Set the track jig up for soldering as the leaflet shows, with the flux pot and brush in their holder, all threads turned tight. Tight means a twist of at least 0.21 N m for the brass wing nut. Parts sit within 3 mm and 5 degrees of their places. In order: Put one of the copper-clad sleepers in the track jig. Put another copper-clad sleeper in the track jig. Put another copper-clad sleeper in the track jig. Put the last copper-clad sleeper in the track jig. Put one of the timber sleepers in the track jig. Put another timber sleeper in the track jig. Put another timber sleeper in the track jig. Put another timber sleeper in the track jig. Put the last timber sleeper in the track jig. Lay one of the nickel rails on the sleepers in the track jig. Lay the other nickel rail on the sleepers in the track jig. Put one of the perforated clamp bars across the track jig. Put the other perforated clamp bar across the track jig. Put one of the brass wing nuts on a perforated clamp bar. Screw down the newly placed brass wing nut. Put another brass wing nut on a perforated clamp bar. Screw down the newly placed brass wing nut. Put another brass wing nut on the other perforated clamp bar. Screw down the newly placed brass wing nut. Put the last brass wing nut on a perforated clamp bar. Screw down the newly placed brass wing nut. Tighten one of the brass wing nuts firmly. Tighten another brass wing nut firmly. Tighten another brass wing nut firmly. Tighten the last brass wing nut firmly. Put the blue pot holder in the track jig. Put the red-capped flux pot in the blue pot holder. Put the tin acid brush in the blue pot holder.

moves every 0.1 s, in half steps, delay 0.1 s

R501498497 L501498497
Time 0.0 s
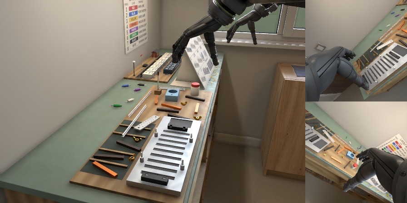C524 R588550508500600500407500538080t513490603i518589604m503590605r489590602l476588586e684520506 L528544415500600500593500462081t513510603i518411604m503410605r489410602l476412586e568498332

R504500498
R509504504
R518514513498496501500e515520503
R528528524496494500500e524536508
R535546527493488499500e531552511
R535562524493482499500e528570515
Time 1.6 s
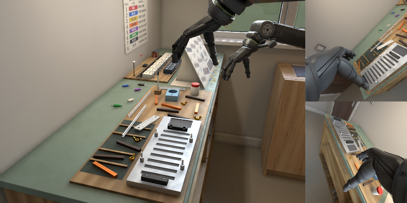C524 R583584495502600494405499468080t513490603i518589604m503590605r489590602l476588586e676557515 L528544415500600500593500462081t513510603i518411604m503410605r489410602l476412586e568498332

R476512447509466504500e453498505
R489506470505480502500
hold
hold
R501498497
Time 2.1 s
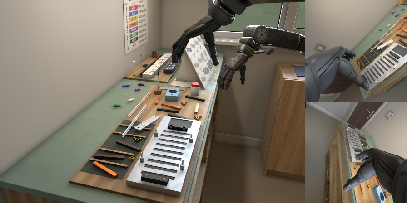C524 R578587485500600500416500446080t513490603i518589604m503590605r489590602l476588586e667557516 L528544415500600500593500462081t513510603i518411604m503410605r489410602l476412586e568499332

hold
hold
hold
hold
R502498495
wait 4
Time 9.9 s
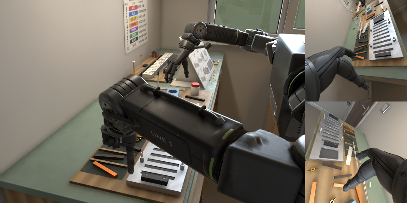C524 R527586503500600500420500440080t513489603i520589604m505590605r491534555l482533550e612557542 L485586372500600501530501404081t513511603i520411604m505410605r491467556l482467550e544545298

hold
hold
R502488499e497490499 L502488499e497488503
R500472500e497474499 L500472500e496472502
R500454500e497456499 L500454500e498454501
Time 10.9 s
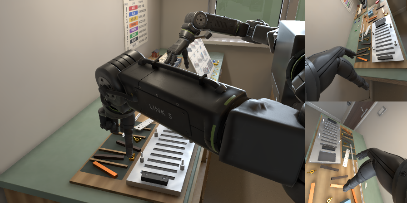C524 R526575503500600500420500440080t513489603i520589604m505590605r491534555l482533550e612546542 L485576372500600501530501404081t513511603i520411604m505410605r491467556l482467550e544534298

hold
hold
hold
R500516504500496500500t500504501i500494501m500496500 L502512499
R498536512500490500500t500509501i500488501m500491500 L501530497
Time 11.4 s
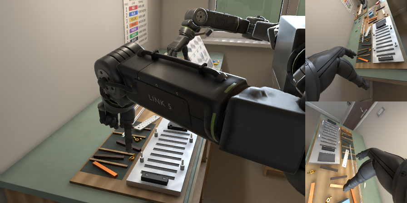C524 R526574503501600500420500440080t513489603i520589604m505590605r491534555l482533550e612544542 L484574372500600501530501404081t513511603i520411604m505410605r491467556l482467550e543532298

R494566522500482500500t500511501i500486501m500488500 L501546497
R492588532501476502500t500513500i500489500m500488500 L499554498
R491606539501472502500t500512500i500489500m500488500 L500546500498498501500
R490614542501470502500t500512500i500489500m500488500 L502534499
R490618542501468502500t500513500i500489500m500488500 L502518499
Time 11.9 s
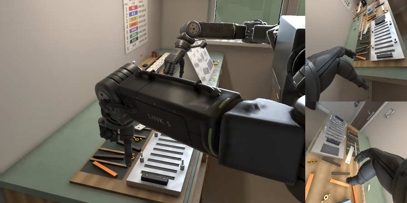C524 R524590509500600500430500428050t513507605i520569606m505572605r491534555l482533550e611548541 L484583372500600500530500405081t513511603i520411604m505410605r491467556l482467550e543534299

R490620537501470502500t500512500i500489500m500488500 L502508499500500500500
R492608532501476502500t500510500i500494500m500492500
R495590524502482499500t500503500i500496500m500495500
R499564513t500503500m500497500
R501542506t500505499i500495499m500496499l501500499
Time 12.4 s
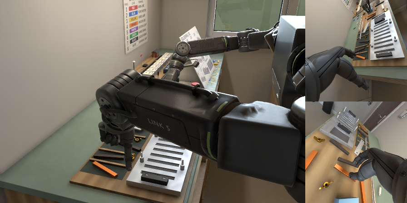C524 R522611515500600499444500417024t513521605i520557606m505558605r491534555l482533550e606556539 L484585372500600500530500405081t513511603i520411604m505410605r491467556l482467550e543534299

R503522501501498502500t500502500i500499500m500498500l501500500
hold
Rm500501500
R502500499
hold
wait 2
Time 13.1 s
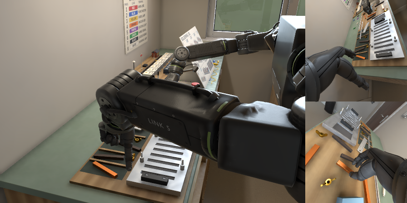C524 R522616516500600500446500416020t513523605i520555606m505556605r492534555l482533550e605559539 L484585372500600500530500405081t513511603i520411604m505410605r491467556l482467550e543534299

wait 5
R502506499
R502514499
R502524499
R503528501
R503526501e495504498
R503518501
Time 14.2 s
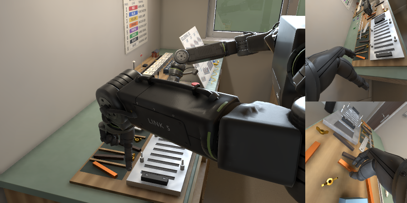C524 R522620516500600500446500416020t513523605i520555606m505556605r492534555l482533550e605560538 L484585372500600500530500405081t513511603i520411604m505410605r491467556l482467550e543534299

hold
hold
R502500499
Rt500504500i500496500m500498501
Rt500506500i500494500m500496501
Ri500494500m500495500
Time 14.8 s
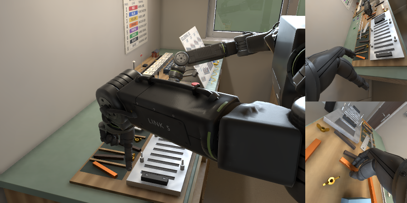C524 R522622516500600500446500416017t513525605i520554606m505555606r492534555l482533550e604560538 L484585372500600500530500405081t513511603i520411604m505410605r491467556l482467550e543534299

Rt500505500i500495500m500494500
Rt500503499i500497499m500498499
Rt501508497i499496498m500497498r500500499l500500499
Rt501512495i499494497m500496497r500500497l500500498
hold
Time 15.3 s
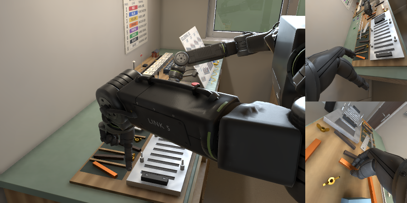C524 R522622516500600500446500416008t513529604i520549605m505550605r492534555l482533550e604560538 L484585372500600500530500405081t513511603i520411604m505410605r491467556l482467550e543534299

Rt501511497m500495498l501500498
Ri499494498r500500498l501500498
Rr500500498
hold
Rr500500498l500500498
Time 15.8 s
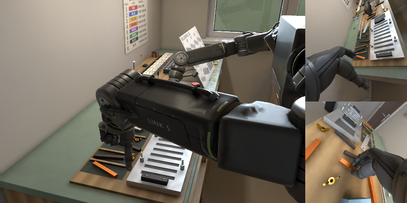C524 R522622516500600500446500416008t512529604i520549605m506550605r492534551l483533546e604560538 L484585372500600500530500405081t513511603i520411604m505410605r491467556l482467550e543534299

hold
hold
R503498501t502511496r500501498l500501498
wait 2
R502486499
R501472497r500501499l500501499
R501454482502498499500
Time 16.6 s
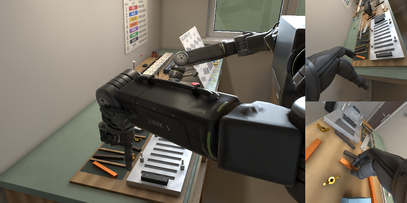C524 R522622516500600500446500416008t513530604i520549605m506550605r492535548l482534543e604560538 L484585372500600500530500405081t513511603i520411604m505410605r491467556l482467550e543534299

R500444461504494498500
R501446426507490497500
R500458400509488496500
R500472380511486495500
R502482373511486495500
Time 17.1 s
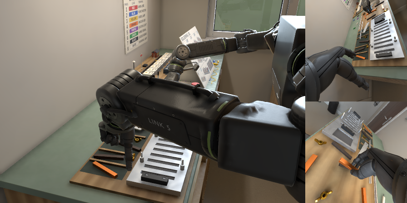C524 R522612507501600504449504414008t513530604i520549605m506550605r492536547l482535542e603557539 L484585372500600500530500405081t513511603i520411604m505410605r491467556l482467550e543534299

R500486369511484495500e436510482
R500490369511484495500
R500490369513484494500
R502492368513484494500
R502498368510484493500
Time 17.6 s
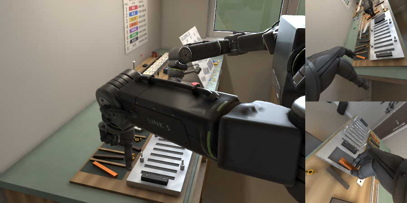C524 R522610483504599512458512410008t513530604i520549605m506550605r492536547l482535542e590560535 L484585372500600500530500405081t513511603i520411604m505410605r491467556l482467550e543534299

R500504374510486493500
R502520394508488494500
R503532420507490497500
R504536453
R503530477
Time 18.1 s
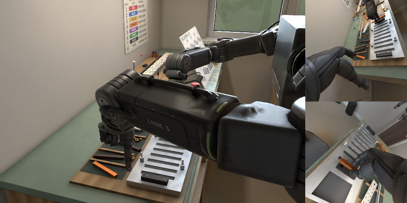C524 R521612457507597521469522408008t513530604i520549605m506550605r492536547l482535542e573565525 L484585372500600500530500405081t513511603i520411604m505410605r491467556l482467550e543534299

R504520494
hold
hold
hold
hold
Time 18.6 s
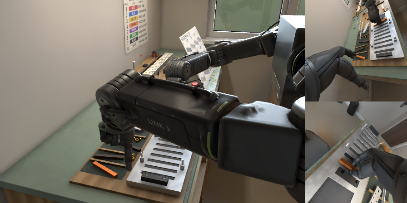C524 R522616454507597522471523407008t513530604i520549605m506550605r492536547l482535542e572567523 L484585372500600500530500405081t513511603i520411604m505410605r491467556l482467550e543534299

hold
hold
R501498502
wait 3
Rt503511497i498493498
hold
hold
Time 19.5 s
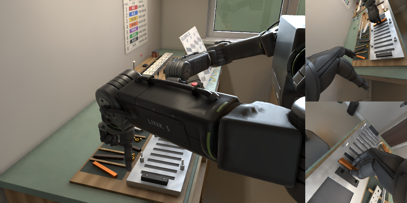C524 R521616454507597522470523407008t513530604i520549605m506550605r492536547l482535542e572567523 L484585372500600500530500405081t513511603i520411604m505410605r491467556l482467550e543534299

hold
Rm499497499
hold
R503500501498500496500
R500502500497498493500
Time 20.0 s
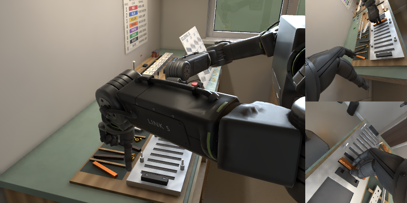C524 R521616454507597522470523407008t514530604i520550606m505550605r492536547l482535542e572567523 L484585372500600500530500405081t513511603i520411604m505410605r491467556l482467550e543534299

R500504500497498493500
R500504500t501511496
R503506501
R503506501
hold
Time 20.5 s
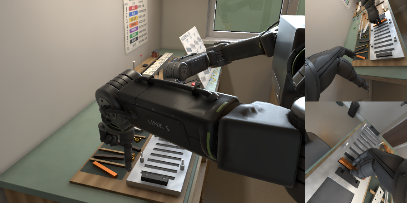C524 R521617454510597520472522407008t513530604i520550606m505550605r492536547l482535542e571568522 L484585372500600500530500405081t513511603i520411604m505410605r491467556l482467550e543534299

R502502499
hold
L503498501
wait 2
Rt500506498i500496499m500498499
Rt500501500i500499500m500499500
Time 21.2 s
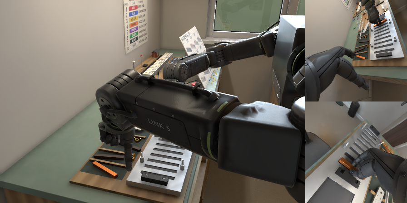C524 R521618454510597520472522407008t513529604i520549605m505550605r492536547l482535542e571568522 L484585372500600500530500405081t513511603i520411604m505410605r491467556l482467550e543534299

Rt500499500i500501500m500501500
Rt500499500i500502500m500502500
Rt500499500i500503500m500503500
Rt500498500i500504500m500503500
Rt501496500i500505500m500503500
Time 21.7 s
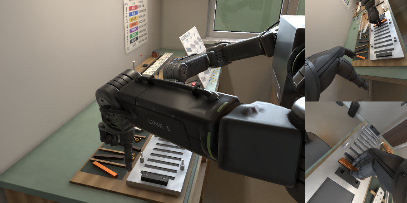C524 R521618453510597520472522407011t513527605i520550605m505552605r492536547l482535542e571568522 L484585372500600500530500405081t513511603i520411604m505410605r491467556l482467550e543534299

Ri500505500
Rt501495500i500505501
hold
Rt500495500i500504501m500502500
Rm500501501
Rt500494501i500504501
Ri500504501
Rt499496501i501501500r500498508l500498508
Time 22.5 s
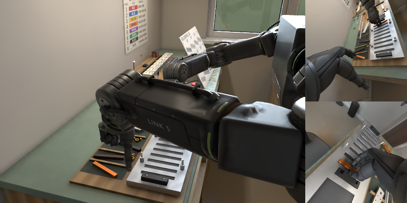C524 R521617453510597520472522407016t513526603i519554605m505555605r492536547l482535542e571568522 L484585371500600500530500405081t513511603i520411604m505410605r491467556l482467550e543534299

Rt500502500i501498499m500498499r500498507l501498507
R503498503t500506499i500496499m500496499r500500503l500499503
R502484504r500500498l501500498e493482505
R501462506500502500500r500500498l501500499e491468510
R495446535500516504500t499500500i500501500m500501500e512458528
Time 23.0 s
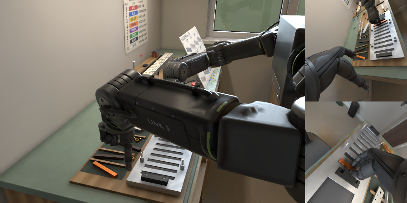C524 R521616454510597520472522407007t514531603i519551604m505551604r492534552l482533547e571567522 L484585372500600500530500405081t513511603i520411604m505410605r491467556l482467550e543534299

R491442569500532509500t499495502i501503501m500503501r500500502l500500501
R483456612497552512500t499492502i501505501m500505501r500500504l500500502
R479474642496564515500
R476490661495572518500
R474498666495576518500l500500501
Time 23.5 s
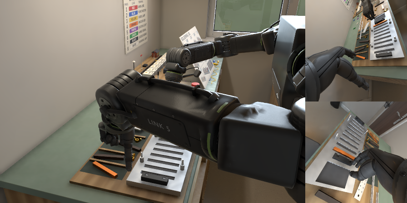C524 R518608469509598517449519416018t512525604i520555605m505555605r492534555l483533549e580560531 L484585372500600500530500405081t513511603i520411604m505410605r491467556l482467550e543534299

R475500668494578516500
R474500666494578516500
R473500669493578514500
R473502669492578512500e549484514
R473506664492576512500e534486509
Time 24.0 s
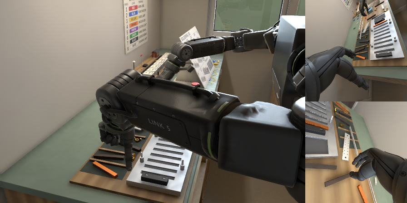C524 R511608506504600506408507460020t512523604i520556605m505556605r492534555l482533550e599556538 L484585372500600500530500405081t513511603i520411604m505410605r491467556l482467550e543534299

R473512655493572509500
R480528626494560507500
R486542593496544506500
R493544553499526503500
R498536525501514502500
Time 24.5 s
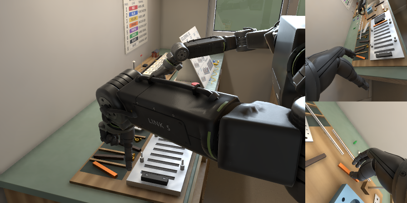C524 R507613533501600500400501503020t512523604i520556605m505556605r492534555l482533550e603556539 L484585372500600500530500405081t513511603i520411604m505410605r491467556l482467550e543534299

R499522507
hold
hold
hold
hold
hold
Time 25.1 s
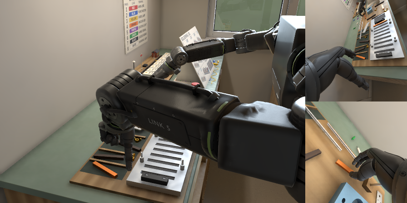C524 R506616535500600500400500507020t512523604i520556605m505556605r492534555l482533550e603557539 L484585372500600500530500405081t513511603i520411604m505410605r491467556l482467550e543534299

hold
R501500497
hold
hold
R501498497
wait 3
R504504498
R503512497
R503522497
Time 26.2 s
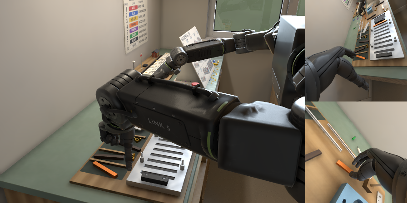C524 R506617535500600500400500507020t512523604i520556605m505556605r492534555l482533550e602558539 L484585372500600500530500405081t513511603i520411604m505410605r491467556l482467550e543534299

R503528497
R504526498
R502518499
R502510499
hold
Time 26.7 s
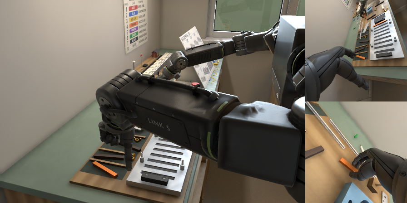C524 R506622534500600500400500507020t512523604i520556605m505556605r492534555l482533550e602559538 L484585372500600500530500405081t513511603i520411604m505410605r491467556l482467550e543534299

R502500499
Rt500503500i500498500m500497500
Rt500505500i500495500m500495500
Rt500505500
Rt500505500i500495500m500495500
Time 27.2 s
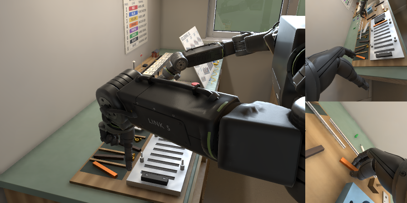C524 R506622534500600500400500507015t512526604i520554605m505553605r492534555l482533550e602560538 L484585372500600500530500405081t513511603i520411604m505410605r491467556l482467550e543534299

Rt500501500i500499500m500499500
Rt501506498i499498499m500498499r500500499l500500499
Rt501510496i499496498m500496497r500500497l500500498
Rt501511496i499495498m500495497
Rm500495498l501500498
Rr500500498l501500498
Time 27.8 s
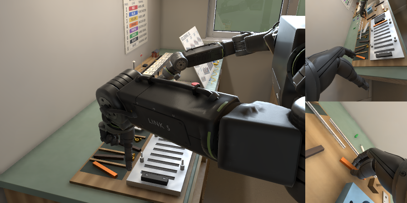C524 R506622534500600500400500507008t513530604i520550605m505550605r492534553l482533548e602560538 L484585372500600500530500405081t513511603i520411604m505410605r491467556l482467550e543534299

Rr500500498
Rr499500498l500500498
hold
Ri499495499r500500498l500500498
hold
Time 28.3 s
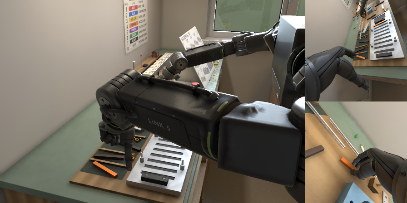C524 R506622534500600500400500507008t513530604i520550605m505550605r492534550l482533545e602560538 L484585372500600500530500405081t513511603i520411604m505410605r491467556l482467550e543534299

R502492499
R502480499r500501498l500501499
R503460488500496500500
R505442467500488500500
R509438431500474500500
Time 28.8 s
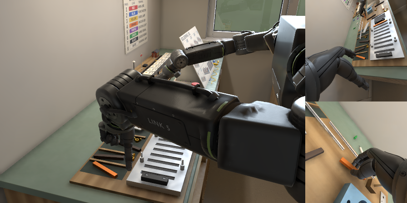C524 R506618533500600500400500506008t513530604i520550605m505550605r492534548l482534543e602559538 L484585372500600500530500405081t513511603i520411604m505410605r491467556l482467550e543534299

R511448390500458500500
R514464361500446500500m500495498r499501499l500501499
R515476343497440499500e474500496
R516484336497438499500
R516486334497438499500
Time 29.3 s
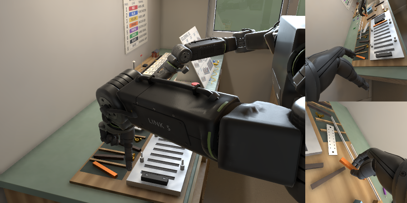C524 R508610509500600501403500474008t513530604i520550605m505550605r491535547l482535543e602557539 L484585372500600500530500405081t513511603i520411604m505410605r491467556l482467550e543534299

R517488333498438501500
R517488333498436501500
R518488335500436500500
R517486333499436498500
R517486333499438498500e405520452
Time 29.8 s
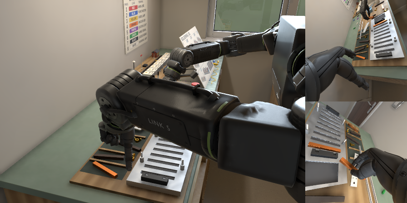C524 R511607475500600501424500435008t513530604i520550605m506550605r491535547l482535543e590560535 L484585372500600500530500405081t513511603i520411604m505410605r491467556l482467550e543534299

R516486336497438499500e402516444
R518494340498440501500e402518434
R517510347498442501500e406526423
R514530372498450501500e423528427
R510552408498464501500
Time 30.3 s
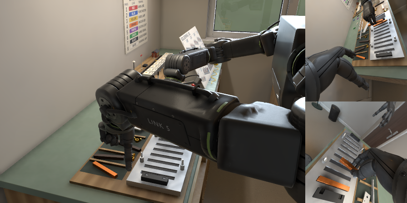C524 R514607442500600501458501409008t513530604i520550605m506550605r491535547l482535543e571565523 L484585372500600500530500405081t513511603i520411604m505410605r491467556l482467550e543534299

R508556449498480501500
R508546477
R506528493
R504514498t500509498i500494498r500501500
hold
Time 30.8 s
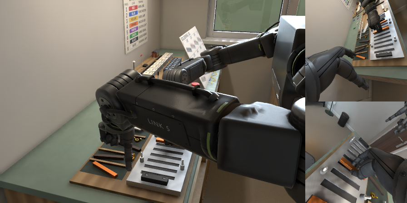C524 R515616433500600500470500405008t513530604i520550605m506550605r491535547l482535542e565570515 L484585372500600500530500405081t513511603i520411604m505410605r491467556l482467550e543534299

hold
hold
Rt501510497i499496499
hold
hold
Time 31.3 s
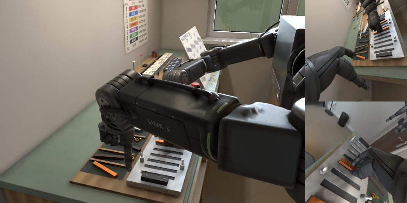C524 R515616433500600500470500405008t512529604i520550605m506550605r491536547l482535542e565571515 L484585372500600500530500405081t513511603i520411604m505410605r491467556l482467550e543534299

hold
R503498503
hold
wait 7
R503500501499504498500
R501502502498508496500
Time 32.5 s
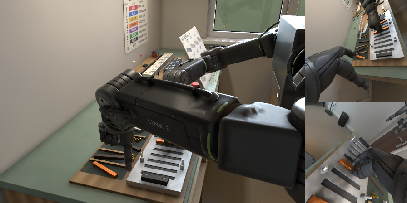C524 R515616433500600500470500405008t512529604i520550605m506550605r491536547l482535542e565570515 L484585372500600500530500405081t513511603i520411604m505410605r491467556l482467550e543534299

R501504502t502510496i499496498
R503506501
R503506501
R503508501
hold
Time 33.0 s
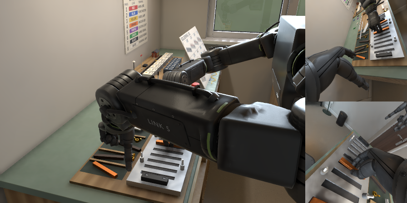C524 R515617433502600499466500406008t513530604i520550605m506550605r491536547l482535542e565571515 L484585372500600500530500405081t513511603i520411604m505410605r491467556l482467550e543534299

hold
hold
R502498499500496500500
R502496499501492502500
R502496499501492502500
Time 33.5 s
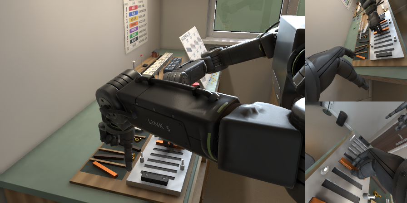C524 R515618433502600499467500406008t513530604i520550605m506550605r491536547l482535542e565571515 L484585372500600500530500405081t513511603i520411604m505410605r491467556l482467550e543534299

R503500501
R503502501
hold
hold
hold
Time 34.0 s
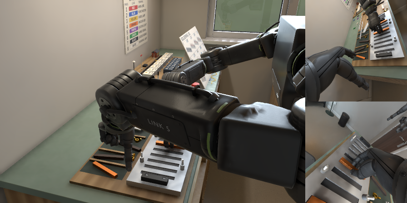C524 R515618433501600500470500405008t513530604i520550605m506550605r491536547l482535542e565571514 L484585372500600500530500405081t513511603i520411604m505410605r491467556l482467550e543534299

Rt501504499i499497499m499497499
Rt500501500i500500501m500499500
Rt500499500i500501500m500501500
Rt500499500i500502500m500502500
hold
